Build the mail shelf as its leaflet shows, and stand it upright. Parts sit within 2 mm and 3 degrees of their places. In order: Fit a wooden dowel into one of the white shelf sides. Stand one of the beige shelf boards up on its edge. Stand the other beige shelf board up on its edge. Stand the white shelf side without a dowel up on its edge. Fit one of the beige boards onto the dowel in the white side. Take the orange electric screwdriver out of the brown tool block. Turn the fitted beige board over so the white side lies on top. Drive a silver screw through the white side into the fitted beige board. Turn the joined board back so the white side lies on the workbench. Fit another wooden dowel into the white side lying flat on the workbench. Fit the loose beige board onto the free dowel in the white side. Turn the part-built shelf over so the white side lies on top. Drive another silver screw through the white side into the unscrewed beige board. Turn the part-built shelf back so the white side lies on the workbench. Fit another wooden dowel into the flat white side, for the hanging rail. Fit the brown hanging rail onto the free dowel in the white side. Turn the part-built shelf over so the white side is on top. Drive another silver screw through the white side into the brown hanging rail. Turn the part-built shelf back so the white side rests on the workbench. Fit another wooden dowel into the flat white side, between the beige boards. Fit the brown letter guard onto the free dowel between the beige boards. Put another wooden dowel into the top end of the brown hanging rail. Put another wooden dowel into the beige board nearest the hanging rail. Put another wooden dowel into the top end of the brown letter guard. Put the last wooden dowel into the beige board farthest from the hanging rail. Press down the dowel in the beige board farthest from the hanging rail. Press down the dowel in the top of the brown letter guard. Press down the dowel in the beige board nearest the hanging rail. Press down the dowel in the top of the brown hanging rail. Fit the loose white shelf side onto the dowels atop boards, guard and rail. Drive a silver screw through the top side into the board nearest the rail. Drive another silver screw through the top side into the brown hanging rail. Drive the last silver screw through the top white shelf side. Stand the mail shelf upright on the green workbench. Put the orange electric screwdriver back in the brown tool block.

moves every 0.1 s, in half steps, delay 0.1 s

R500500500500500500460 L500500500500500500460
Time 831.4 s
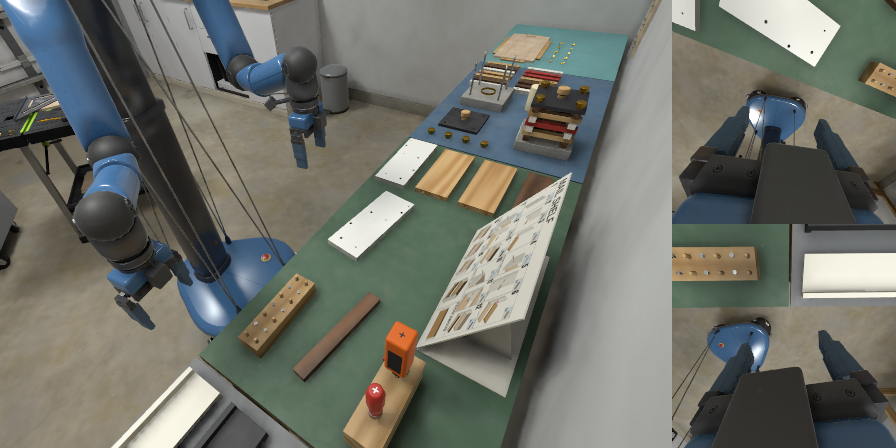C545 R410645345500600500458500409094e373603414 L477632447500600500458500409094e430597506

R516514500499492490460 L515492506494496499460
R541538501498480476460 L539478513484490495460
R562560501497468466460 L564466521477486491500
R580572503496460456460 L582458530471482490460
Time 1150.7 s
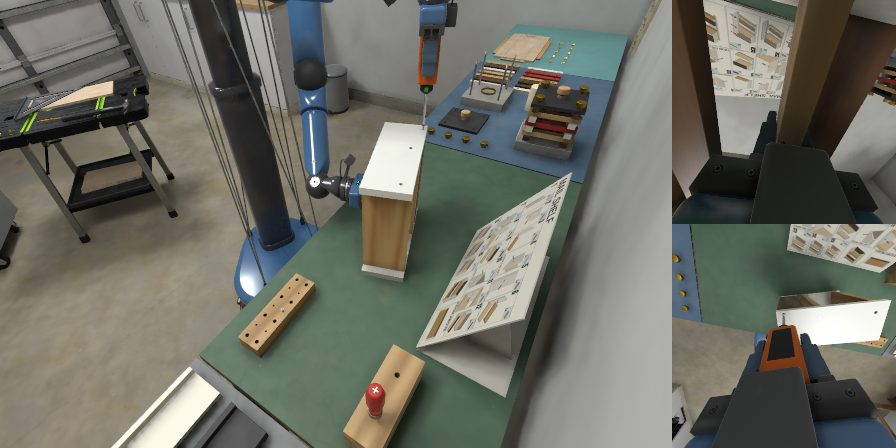C545 R548582448503600499479500402046e470536466 L536655428596498471529500596022e478603505

hold
R501544498
R501546498
hold
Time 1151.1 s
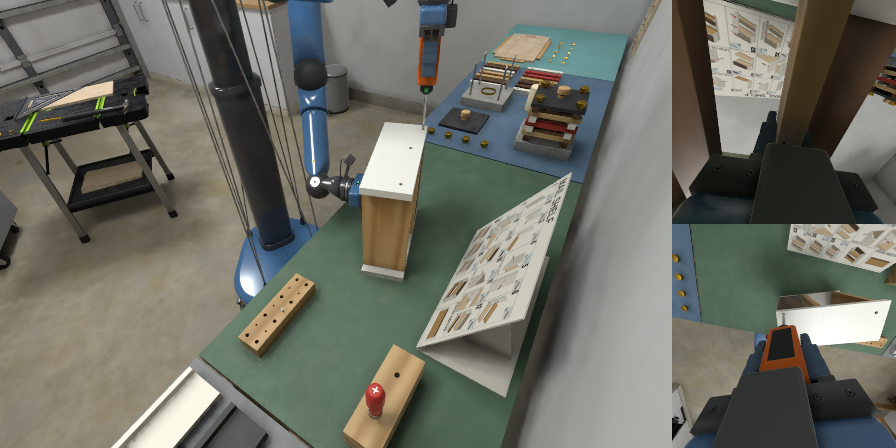C545 R548582448503600499479500402046e470536466 L536655428596498471529500596022e478603505

hold
hold
hold
R501544498
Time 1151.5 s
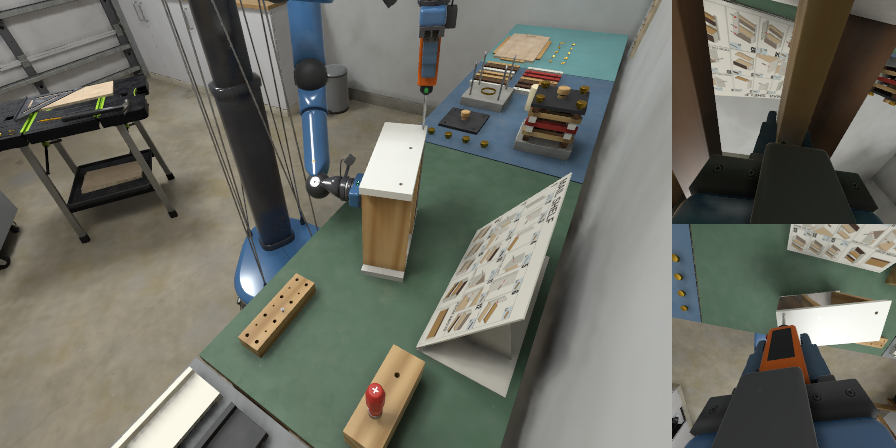C545 R548583448503600499479500402046e470536466 L536655428596498471529500596022e478603505

hold
R501544498
hold
R501544498
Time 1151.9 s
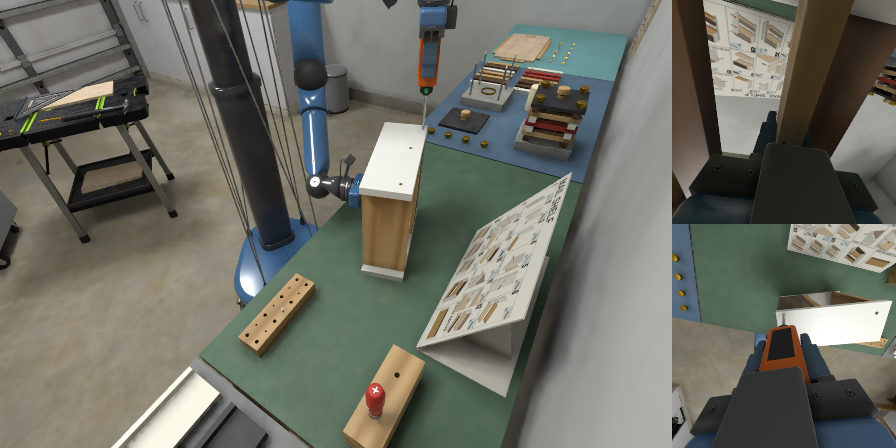C545 R548583448503600499479500402046e470536466 L536655428596498471529500596022e478603505

hold
R499544497
hold
R501544498
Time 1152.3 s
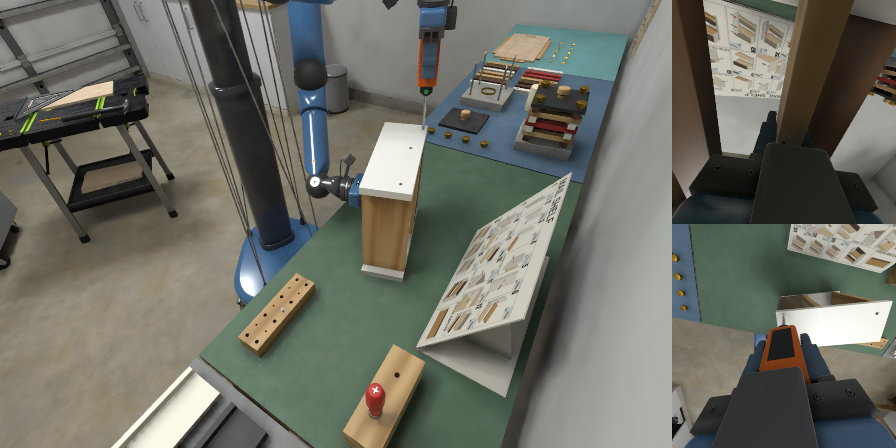C545 R548583448503600499479500402046e470536466 L536655428596498471529500596022e478603505

R501544498
hold
R501544498
hold
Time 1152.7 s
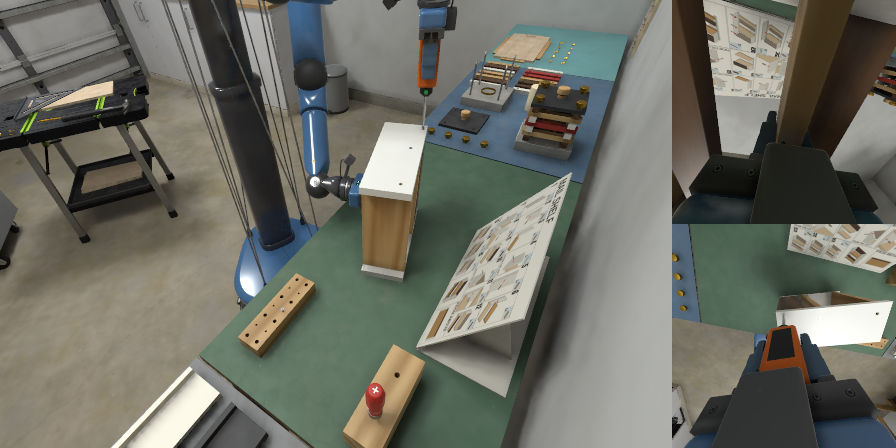C545 R548584448503600499479500402046e470536466 L536655428596498471529500596022e478603505

R501544498
hold
R501544498
hold
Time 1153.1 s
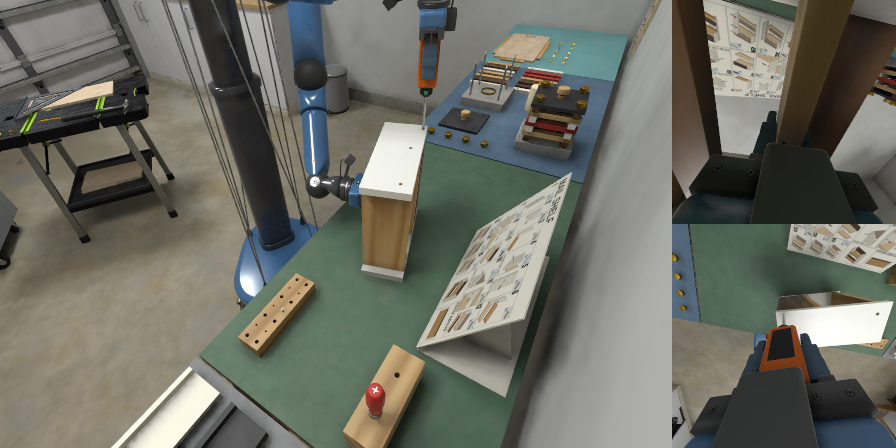C545 R548584448503600499479500402046e470536466 L536655428596498471529500596022e478603505

R501544498
hold
R499544497
hold
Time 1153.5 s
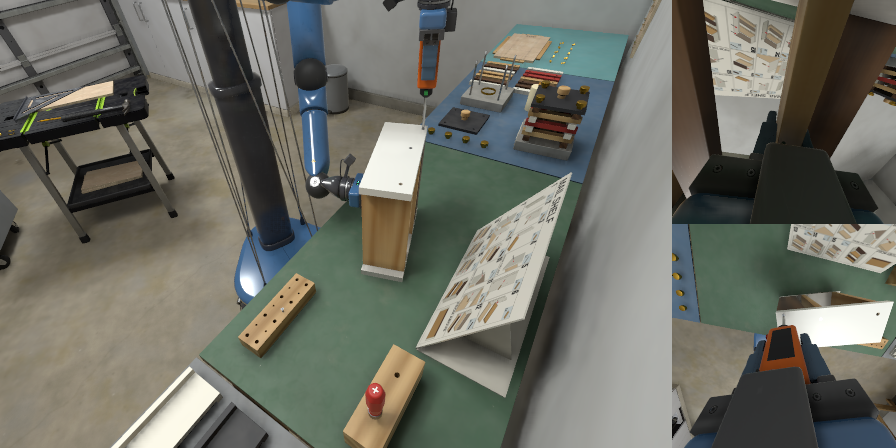C545 R548584448503600499479500402046e470536466 L536655428596498471529500596022e478603505

R501544498
R501544498
R501546498
hold
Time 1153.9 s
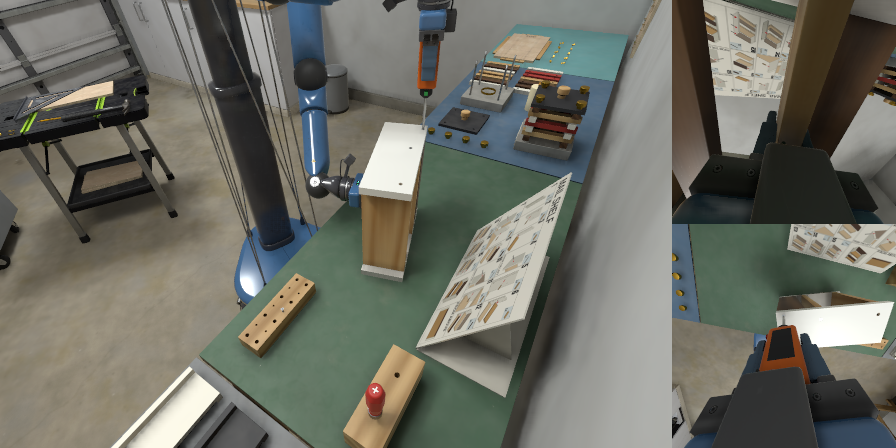C545 R548585448503600499480500402046e470536466 L536655428596498471529500596022e478603505

hold
hold
R499520497
R499496497
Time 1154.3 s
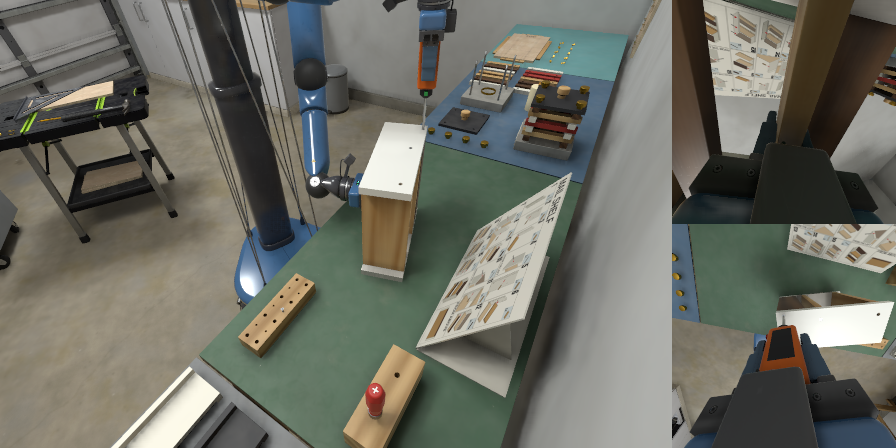C545 R548585448503600499479500402046e470536466 L536655428596498471529500596022e478603505

R497472494
R491450483499502502500
R477454452494508503500
R463470421492514507500
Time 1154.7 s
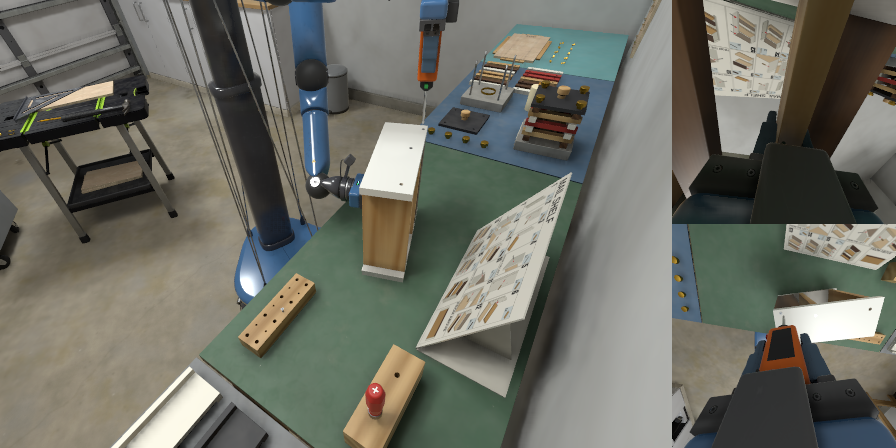C545 R548579447502600499477500403046e470536465 L536655428596498471529500596022e478603505

R455480402490516508500
R452484396489518507500
R451492397489520507500
R447496400490520506500
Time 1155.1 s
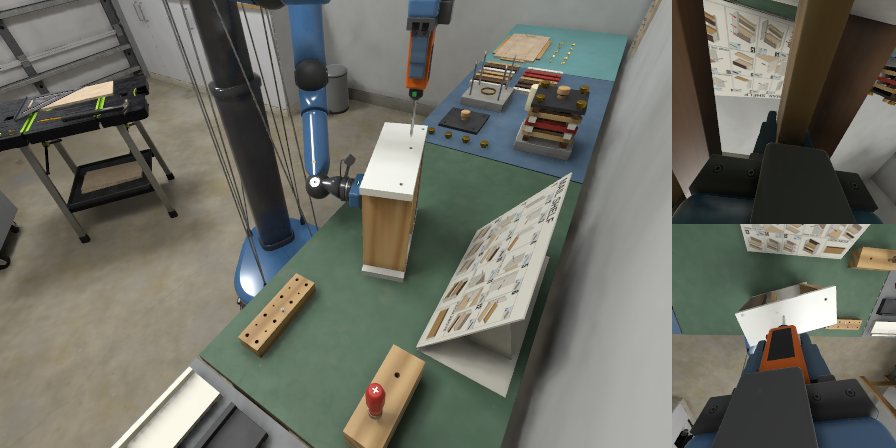C545 R537574423496599491464490407046e467536456 L536655428596498471529500596022e478603505

R445502400492520502500
R443512404495518501500
R441522407496518502500
R440530412495518501500
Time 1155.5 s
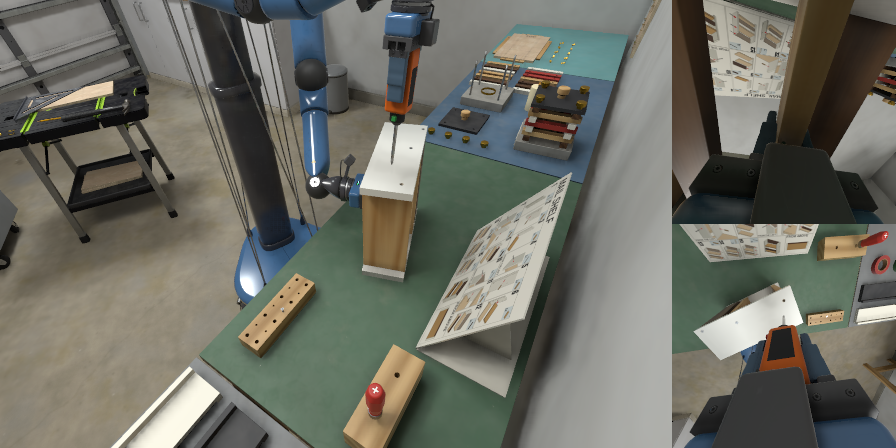C545 R525576401492599487451485414046e462539446 L536655428596498471529500596022e478603505

R437540417496518500500
R438548424498518499500
R435556432501516498500
R435564441502514497500
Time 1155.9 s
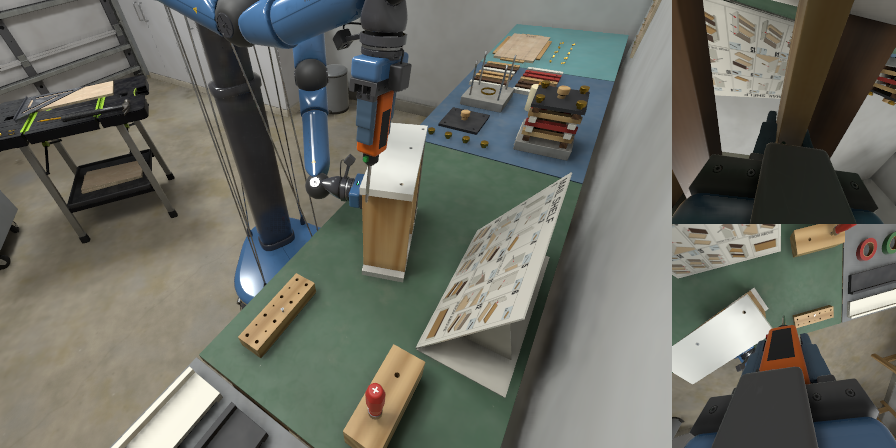C545 R511586383490599486439483422046e455547437 L536655428596498472528500596022e478603505

R434572450504514498500
R435574457504514498500
R432578465505514496500
R431580471507512495500
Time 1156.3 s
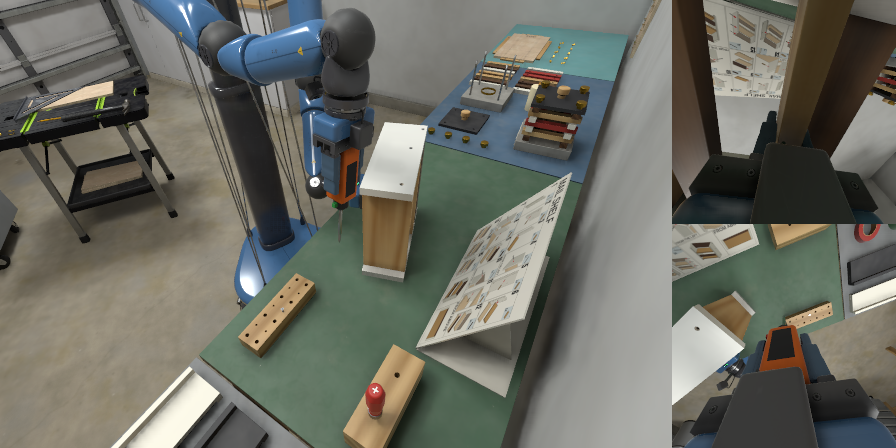C545 R498600373491599490432486428046e445558431 L536655428596498472528500596022e478603505

R431580476507512495500
R429580479505514496500
R425578482505514496500
R423574481506514494500
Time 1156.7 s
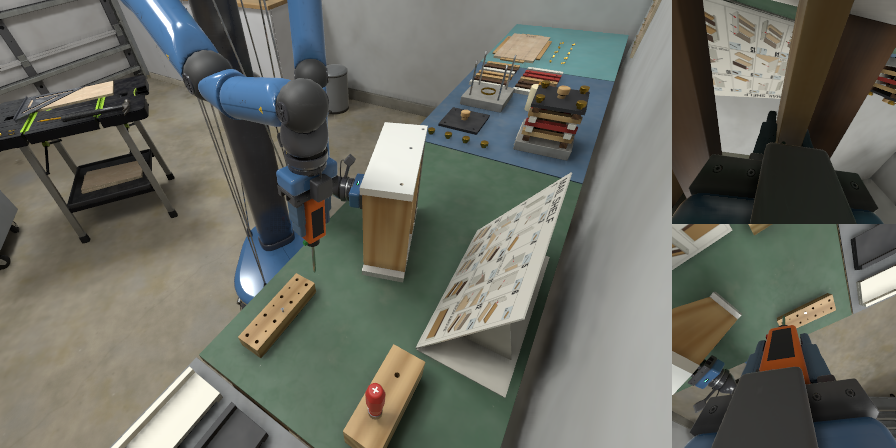C545 R480621367494600496423493436046e433570430 L536655428596498472528500596022e478603505

R422566480504516493500
R422558480503516495500
R435542481502512497500
R454526484499508497500
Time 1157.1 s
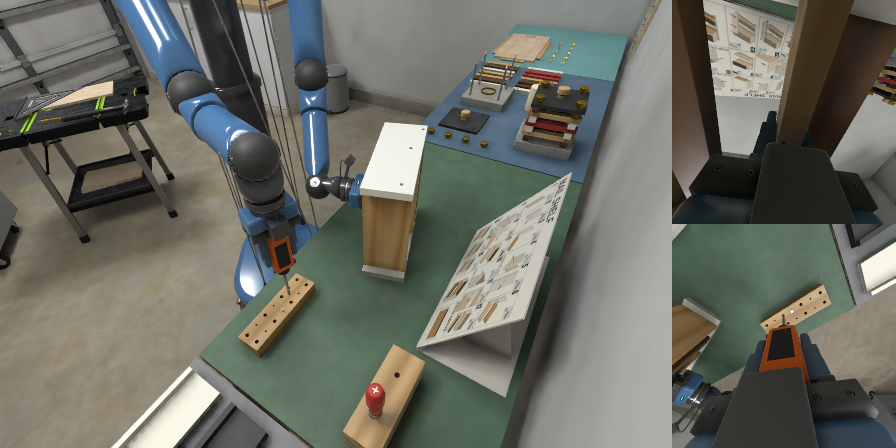C545 R463636362499600500416499445046e421579429 L536655428596498472528500596022e478603505

R477510491498506499500
R494502499
hold
hold
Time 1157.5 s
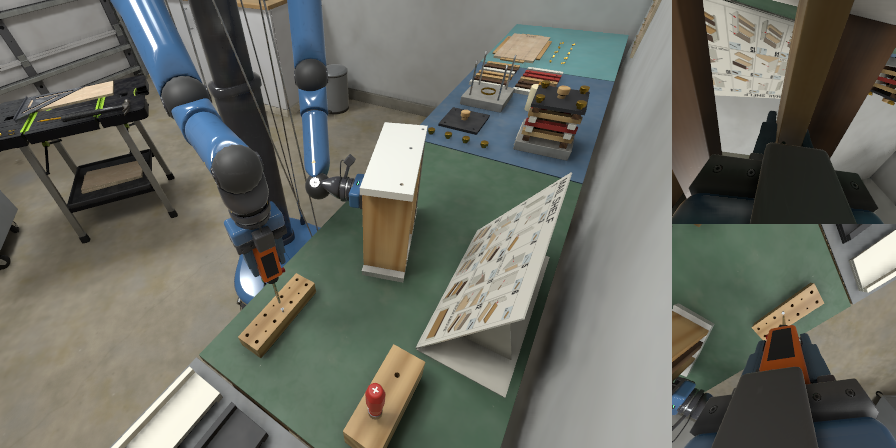C545 R458639361500600499414499448046e417581429 L536655428596498472528500596022e478603505

hold
hold
R499512502
R499528502
R498530503503500499500
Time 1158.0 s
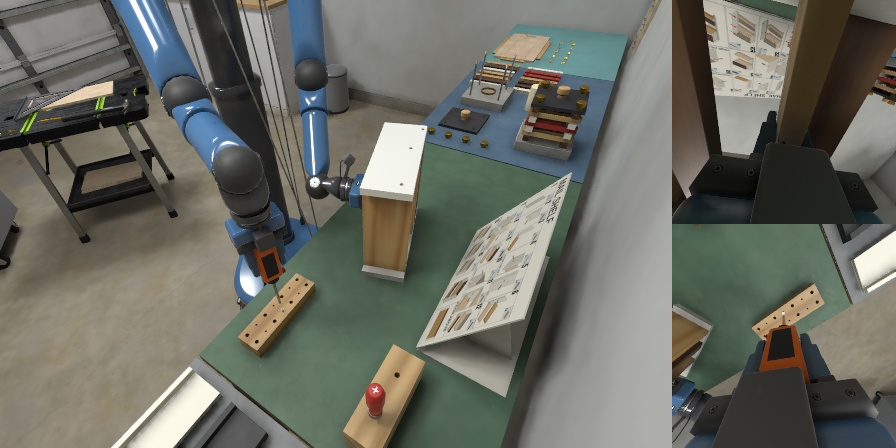C545 R458640361500600499415499448046e417581429 L536655428596498472528500596022e478603504

R499522502
R500516500
R502514501
R501508503
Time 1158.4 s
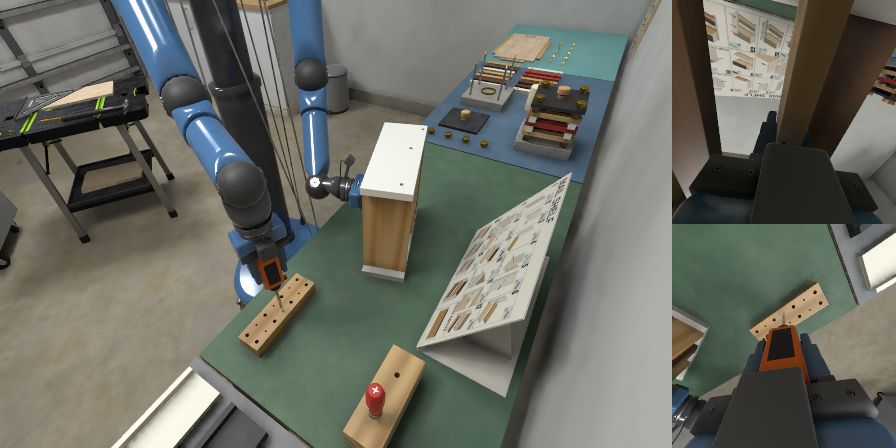C545 R458646361500600501415500448046e417581429 L536655428596498472528500596022e478603505

hold
hold
hold
hold
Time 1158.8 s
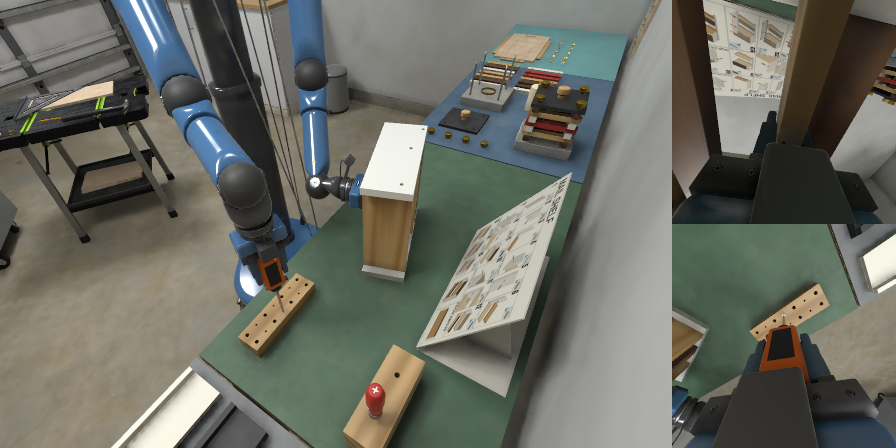C545 R458646361500600500415500448046e417581429 L536655428596498472528500596022e478603504

R499504502
hold
R499490502
R499468502
